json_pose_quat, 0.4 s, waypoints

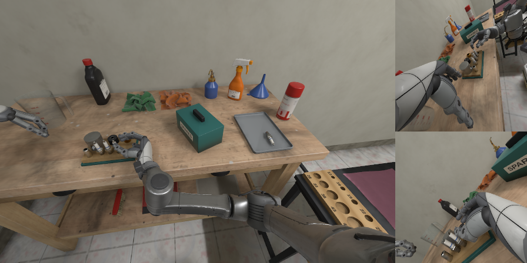R 556 205 247, 43 90 -1, 90 -43 4, 18, tips 16 34 134, 25 67 135, 7 68 136, -12 46 62. L 539 474 303, 1 0 -100, -58 82 -1, 104, tips 9 10 133, 25 -112 135, 6 -113 135, -11 -113 131. Base. Head -8 42. Camera 137 -8 646, 73 -10 -67, -14 -99 0
{"right": {"position": [0.556, 0.205, 0.247], "rotation": [0.364, -0.591, -0.391, -0.604], "gripper": 0.018, "thumb": [0.016, 0.034, 0.134], "index": [0.025, 0.067, 0.135], "middle": [0.007, 0.068, 0.136], "ring": [-0.012, 0.046, 0.062]}, "left": {"position": [0.539, 0.474, 0.303], "rotation": [0.002, -0.302, 0.953, -0.002], "gripper": 0.104, "thumb": [0.009, 0.010, 0.133], "index": [0.025, -0.112, 0.135], "middle": [0.006, -0.113, 0.135], "ring": [-0.011, -0.113, 0.131]}, "base": [0.000, 0.000, 0.000], "head": [-0.138, 0.734]}

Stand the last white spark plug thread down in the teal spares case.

{"right": {"position": [0.565, 0.152, 0.315], "rotation": [0.337, -0.609, -0.502, -0.513], "gripper": 0.020, "thumb": [0.015, 0.033, 0.133], "index": [0.025, 0.068, 0.135], "middle": [0.006, 0.069, 0.136], "ring": [-0.011, 0.044, 0.070]}}
